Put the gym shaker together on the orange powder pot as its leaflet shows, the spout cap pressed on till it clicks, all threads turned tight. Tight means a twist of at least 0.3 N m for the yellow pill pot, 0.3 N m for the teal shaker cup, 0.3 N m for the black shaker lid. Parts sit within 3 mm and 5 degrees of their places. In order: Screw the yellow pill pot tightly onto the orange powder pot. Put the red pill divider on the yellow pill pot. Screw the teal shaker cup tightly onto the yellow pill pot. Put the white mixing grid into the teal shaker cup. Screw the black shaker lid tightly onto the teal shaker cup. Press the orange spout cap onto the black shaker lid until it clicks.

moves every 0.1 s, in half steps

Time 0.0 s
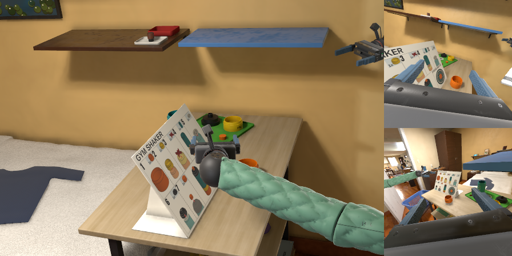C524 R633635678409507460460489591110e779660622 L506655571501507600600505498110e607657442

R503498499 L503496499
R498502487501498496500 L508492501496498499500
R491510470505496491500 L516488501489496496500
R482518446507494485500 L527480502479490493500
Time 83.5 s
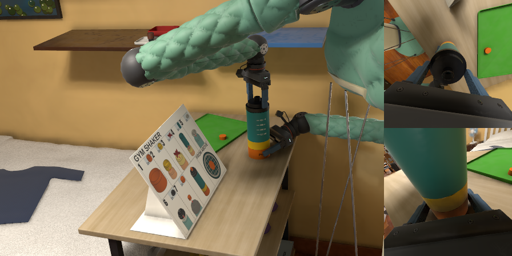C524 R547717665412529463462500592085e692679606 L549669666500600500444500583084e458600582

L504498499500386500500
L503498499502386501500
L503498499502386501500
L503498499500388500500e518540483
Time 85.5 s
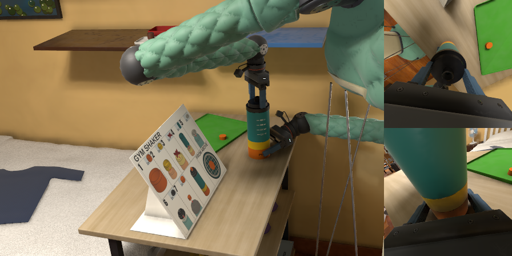C524 R547717665412529463462500592085e691679606 L549669666500600500474500597072e456596583

L503498499500620500500e491454527
L503498499500620500500
L504498499499618502500
L504498499500618500500
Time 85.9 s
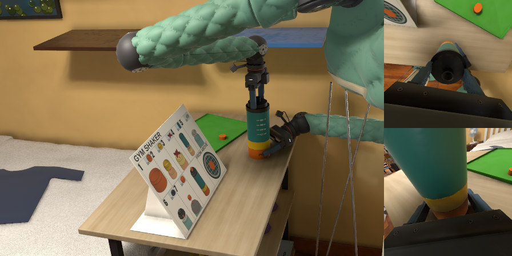C524 R547717665412529463462500592085e692679606 L549669666500600500555500584072e455587588

L503498499500606500500
L503498499500582500500e496466520
L503498499500568500500
L503498499500566500500
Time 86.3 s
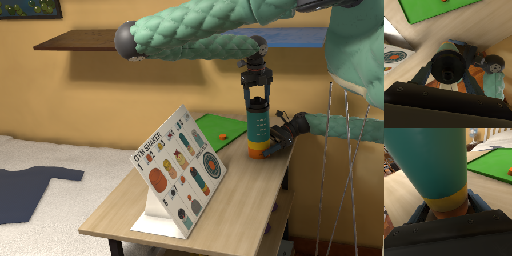C524 R547717665412529463462500592085e692679606 L549670666500600500594500534072e454580592

L503498499500564500500
L503498499500564500500
L503496499500566500500
L503496499500566500500
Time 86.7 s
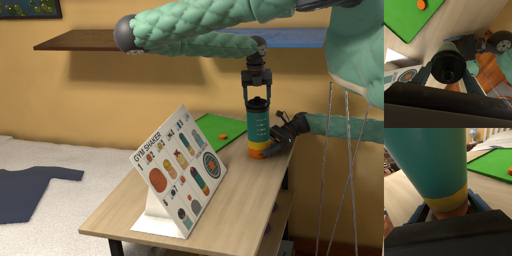C524 R547717665411529464462500593085e692679605 L549670666500600500599500489072e454576594

L503496499500554500500
L504496499499540502500
R503496499500500500500 L503498499500484500500
hold
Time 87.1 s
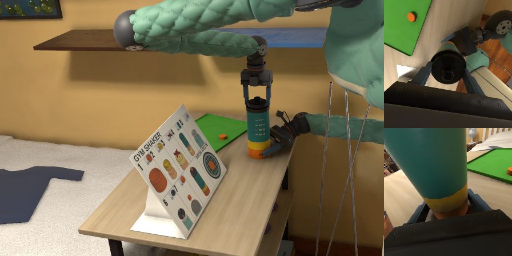C524 R547717665411529464463500593085e692679605 L549670666500600500595500470072e454574595

hold
hold
hold
L503496499500504500500
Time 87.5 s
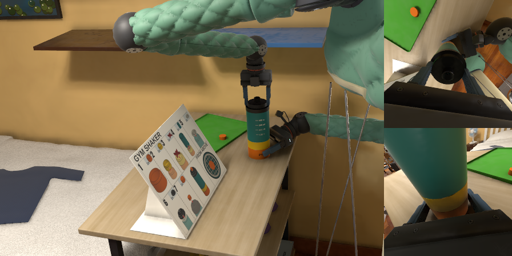C524 R547717665412529463462500592085e692679606 L549670666500600500597500475071e453575594

L503496499500512500517
hold
hold
R502498501
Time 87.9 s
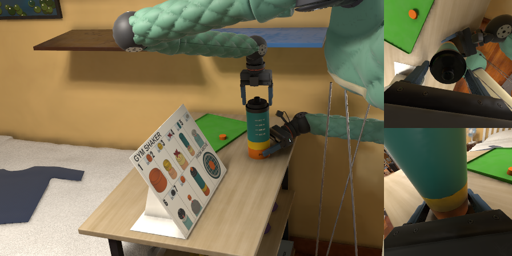C524 R547717665411530465463500593085e692679605 L549669666501600500595499470088e453574594

L504494501
L504476501499492502500
L501458504502486501460
L490458530510486501460
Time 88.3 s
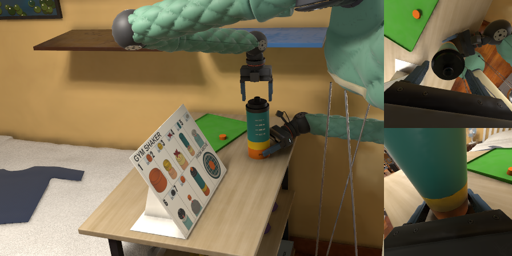C524 R547717665411529464463500593085e692679605 L548664667500600501597500476078e453573594

R503498499 L477476560520488502460
L463512589531486501479
L456542606537486501500e506532495
L448564609542486501500e508542494
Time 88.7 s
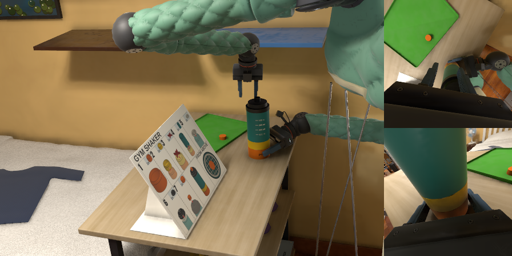C524 R547717665411529465463500593085e692679605 L541668686498597523599505486047e453575593

L446568603542486499500e512554489
L442576589545486498500
L438586575547484498500
L435594546547486498500
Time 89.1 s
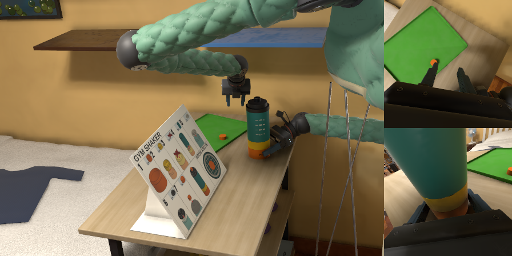C524 R547717665411529465463500593085e692679605 L528685704496586550600505498047e455587588

L434602521545486496500
L441596500539490496500
L452584493533492496500
L468564494524494497500
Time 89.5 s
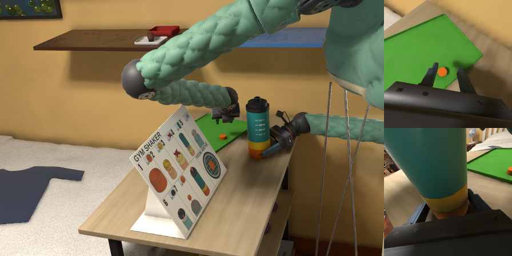C524 R547717665411529465463500593085e692679605 L517704705495572569600501506047e458605574

L485548495517496499500
L497524497
hold
L503498499
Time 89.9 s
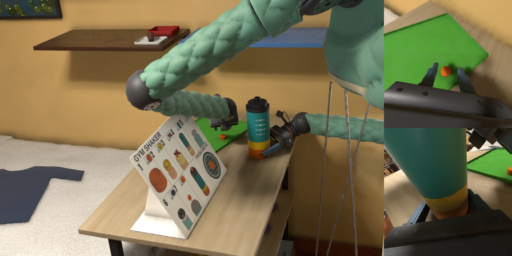C524 R547717665411529465463500593085e692679605 L515708705494568573600500507047e461612569

hold
hold
hold
L503510503
L502522507
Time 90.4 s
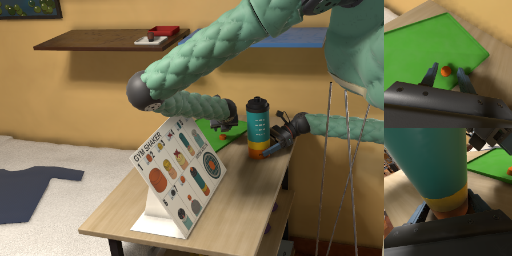C524 R547717665411529465463500593085e692679605 L515710705494568573600500507047e461612569

L503534509
L501538511
L501536509
L502526507
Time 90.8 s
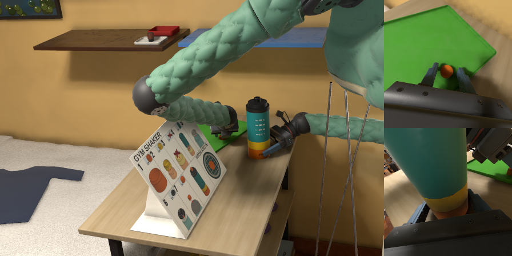C524 R547717665411529464463500593085e692679605 L515718707494568573600500507047e464617572

L501514503
L502502501
hold
L502496501500500500460
L502496501500500500460
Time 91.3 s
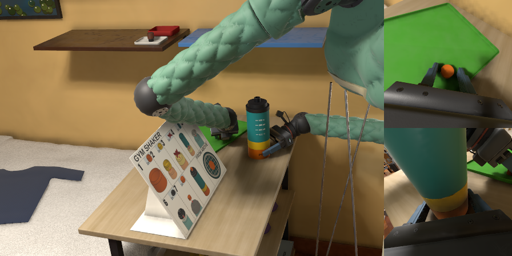C524 R547717665411529464463500593085e692679605 L515719708494568573600500507047e465618572

L503496499500500500460
L503496499500500500460
hold
hold
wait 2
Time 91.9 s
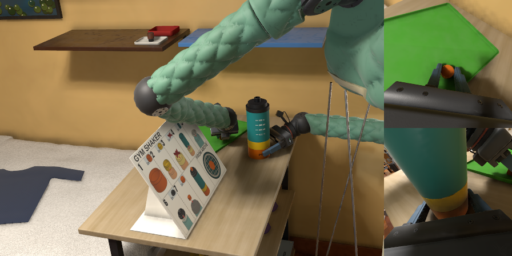C524 R547717665411529464463500593085e692679605 L515719708495568573600500507030e465618572

L503476499
L503454499
L503426499
L504408493500498500500
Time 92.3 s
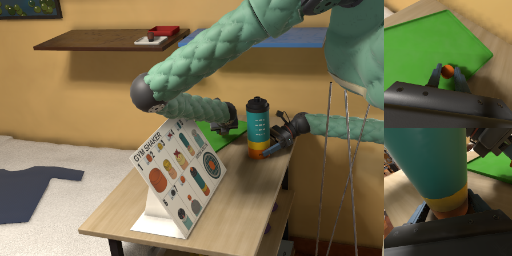C524 R547717665411529464463500593085e692679605 L515712708494568573600500507030e462613572

L510386488500494500500
L517382480498490499500
L526382472498484499500
L530384465498480499500
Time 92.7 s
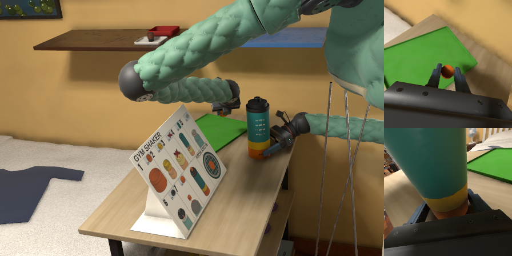C524 R547717665411529464463500593085e692679605 L518688704490569572599500514030e456603569

L536388459498478499500
L538390453498476499500
L544394449499476502500
L550400442499476502500
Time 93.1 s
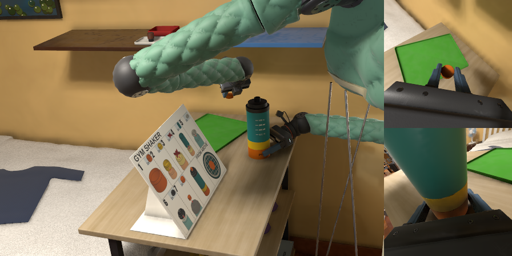C524 R547717665411529465463500593085e692679605 L525666694479569569595500530030e454600566

L557416432500476500500
L567432423502476501500
L576462413501478503500
L579490412501482503500
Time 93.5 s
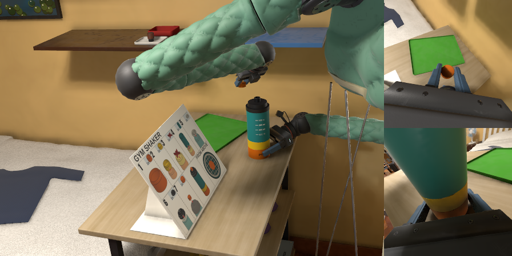C524 R547717665411529465463500593085e692679605 L537652679468569565589500545030e456603567

L575508417502486501500e527548509
L565514428502490501500
L549512446501492503500
L532508466
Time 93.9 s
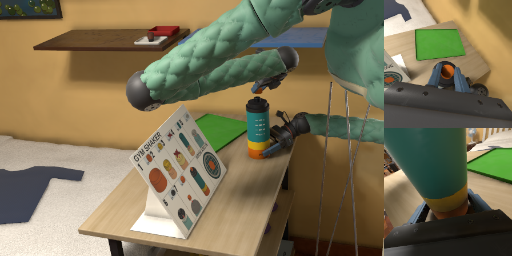C524 R547717665411529465463500593085e691679605 L549654664462568563586500552030e461613568

L521504481500498500500
L512502487
L506500494
hold
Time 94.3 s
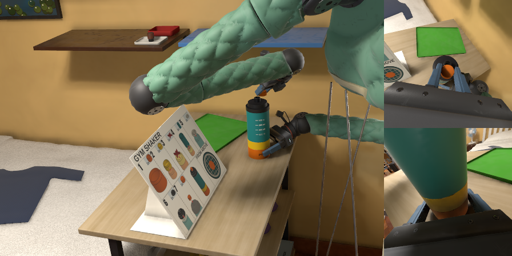C524 R547717665411529465463500593085e691679605 L552655661462568563585500552030e463615568

hold
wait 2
L500500506
L494502513
L490504518
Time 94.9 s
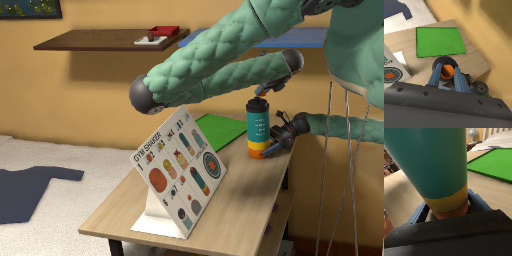C524 R547717665411529465463500593085e691679605 L551656662462568563585500552030e463615569

L490506520
L491508520
L492508518
L493510515
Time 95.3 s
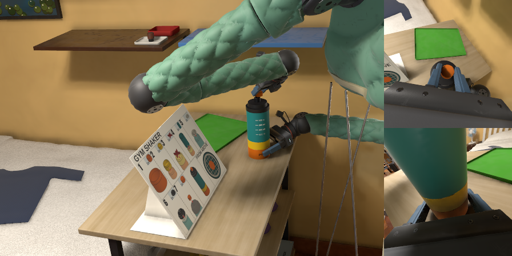C524 R547717665411529465463500593085e692679605 L549658667462568563585500552030e462614569

L498510508
L499514502
L502516501
L503510499
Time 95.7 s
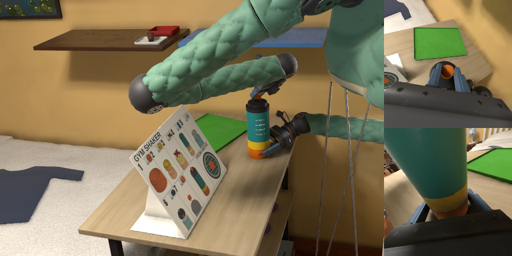C524 R547717665411529465463500593085e691679605 L548661668462568563585500552030e462614569

hold
hold
hold
L502504501
L502508501
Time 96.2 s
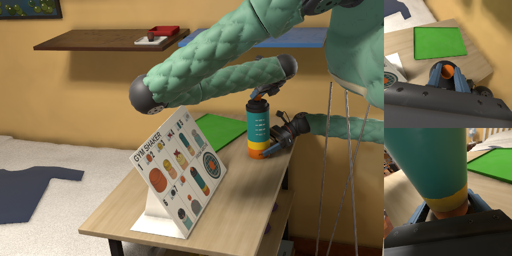C524 R547717665411529465463500593085e691679605 L548662668462568563585500552030e463615568

L503510499
L504508499
L503510499
L502512501
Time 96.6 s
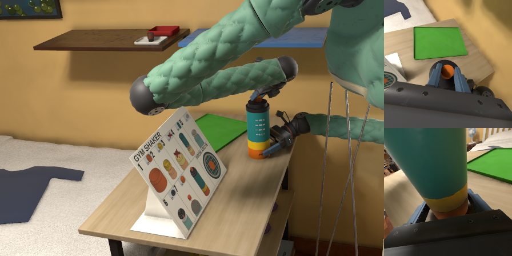C524 R547717665411529465463500593085e691679605 L548663668461567563585500552030e463615568

hold
hold
L502504501
L502498501498500499500
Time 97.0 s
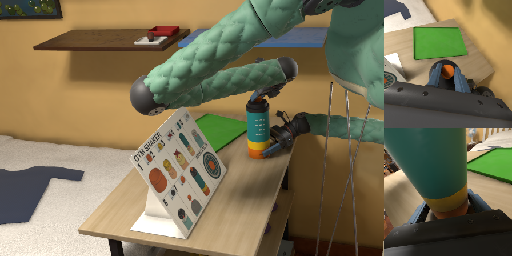C524 R547717665411529465463500593085e691679605 L548663668461567563585500553030e463615568

L502494501
L504492501
L504490499
hold
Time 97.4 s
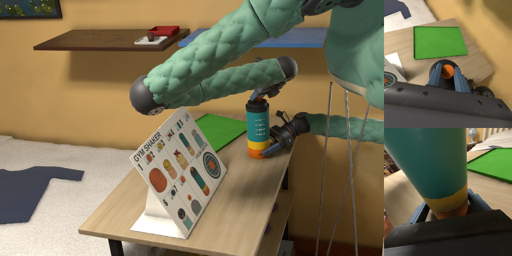C524 R547717665411529464463501593085e691679605 L548663668461568562585500553030e463615568

hold
hold
L503494499500500500530
R503502499502500501525 L503496499
hold
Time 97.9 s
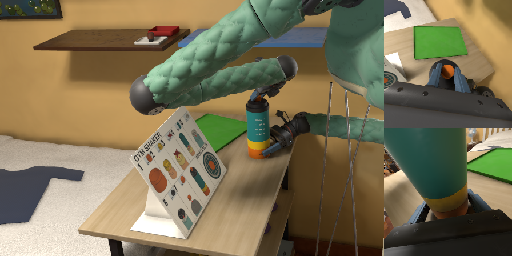C524 R547717665411529464463501593090e692679605 L548663668461568562585500553033e463615568

hold
R502496501500500500500
L505496497
L510488488
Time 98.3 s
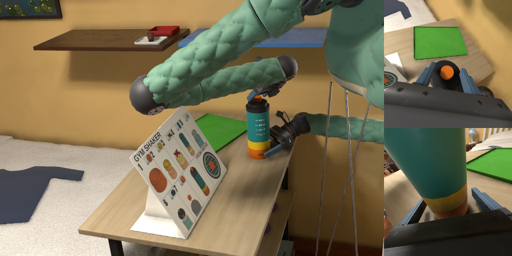C524 R547717665411529465463500593110e691679605 L548662668461568562585500553060e463615568

R506496500 L518476476
R523492507 L534466467
R543490516 L551462459
R571484527 L572470458
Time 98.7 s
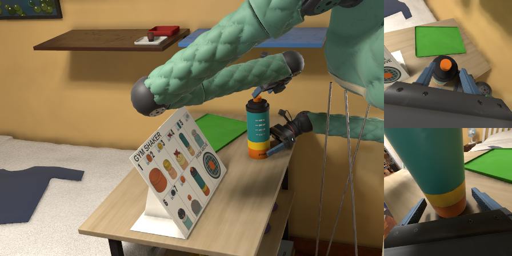C524 R551716667411529465463500593110e695679605 L554657662462568563585500552060e464617570

R586474534 L585482464e542544547
R588460534 L586490469e547546551
R580450532 L578494472
R562454524 L557496478
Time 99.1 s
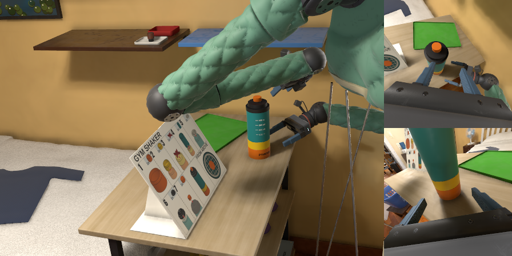C524 R568709674411529465463500593110e708677607 L570654655461568562585500552060e474627579

R543466516 L542496482
R523480507 L525496489
hold
hold
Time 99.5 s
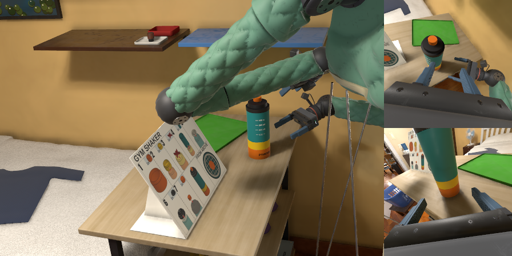C524 R574705676411529465463500593110e713676608 L576654653461568562585500553060e478631582

hold
L501498498
hold
L501500498
hold
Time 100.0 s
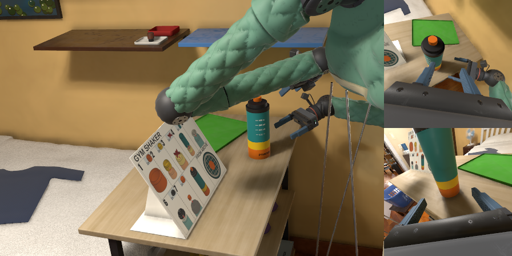C524 R574705676411529465463500593110e713676608 L575654653461568562585500553060e478631582

hold
hold
hold
hold
